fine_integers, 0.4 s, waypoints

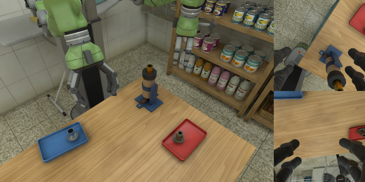R 597 -253 244, 41 -4 -91, 10 99 0, 70, tips 18 -43 147, 18 43 146, -18 43 146, -18 -43 146. L 591 114 231, 0 0 -100, 60 -80 0, 100, tips 19 58 146, 18 -58 147, -18 -58 147, -18 58 147. Base. Camera 953 -398 625, -55 45 -70, 63 78 0
59737,-25298,24414,1414,27101,-308,6955,1818,-4251,14675,1842,4304,14644,-1842,4255,14647,-1842,-4257,14646,59108,11372,23125,-29786,-9937,21,9983,1876,5817,14620,1842,-5766,14680,-1842,-5763,14668,-1842,5772,14677,0,0,0

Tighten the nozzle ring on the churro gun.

done
